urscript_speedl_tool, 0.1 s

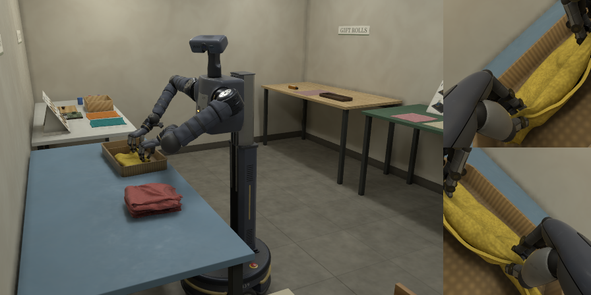R -507 669 2126, -20 95 -26, -65 -32 -69, 4, tips 16 33 124, 22 52 126, 4 51 127, -12 47 122, -28 49 109. L -426 670 1976, -32 95 -2, 94 32 15, 4, tips 15 -32 124, 22 -51 126, 3 -50 127, -13 -49 122, -28 -49 110. Base. Camera 724, 0 30 96, 100 1 0

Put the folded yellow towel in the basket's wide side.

speedl(in_tool([0.007, -0.025, 0.012, 0.07, 0.02, 0.01]), a=5) # right
rq_move(255) # right
set_thumb([0.000, 0.000, 0.000]) # right
set_index([0.000, 0.000, 0.000]) # right
set_middle([0.000, 0.000, 0.000]) # right
set_ring([0.000, 0.000, 0.000]) # right
set_little([0.000, 0.000, 0.000]) # right
speedl(in_tool([0.007, 0.021, 0.015, -0.03, -0.01, 0.00]), a=5) # left
rq_move(255) # left
set_thumb([0.000, 0.000, 0.000]) # left
set_index([0.000, 0.000, 0.000]) # left
set_middle([0.000, 0.000, 0.000]) # left
set_ring([0.000, 0.000, 0.000]) # left
set_little([0.000, 0.000, 0.000]) # left
set_base([0.000, 0.000, 0.00])
